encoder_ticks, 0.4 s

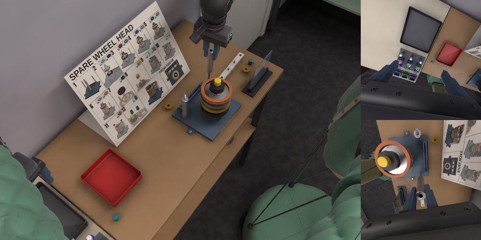R joints 103 39 -111 126 -89 74 -4, 588 -74 1067, 0 0 -100, 100 0 0, 21. L joints -30 117 20 101 111 -73 19, 709 594 1186, 0 0 -100, 0 -100 0, 110. Torso joints 776. Camera 298 659 1903, 26 -47 -84, -88 -47 -1
3225,2489,789,3487,1035,2887,2000,21,1703,3381,2273,3194,3312,1217,2268,110,776

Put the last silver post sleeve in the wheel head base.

3181,2478,752,3475,970,2853,2014,0,1706,3382,2273,3194,3313,1214,2268,110,773
